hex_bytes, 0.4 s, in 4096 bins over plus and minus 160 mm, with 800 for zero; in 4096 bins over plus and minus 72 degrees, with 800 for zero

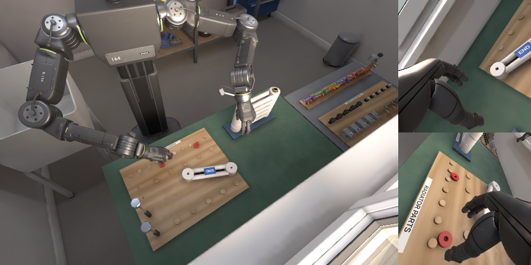R -156 790 369, 2 100 1, 98 -2 20, 65, tips 12 0 105, 20 78 105, 5 78 105, -8 33 56, -17 33 50. L 191 655 463, 7 100 3, -26 -1 97, 61, tips 12 -3 105, 20 -76 106, 5 -76 106, -8 -33 56, -18 -32 50. Base. Camera 1642, 2 84 54, 100 -2 0

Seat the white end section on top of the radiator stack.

8008008008008008002F0800800800800800800800800800800800800800800800B7E5CAA5580081384C3D0800800800800800800800800800800800800800800800800800800
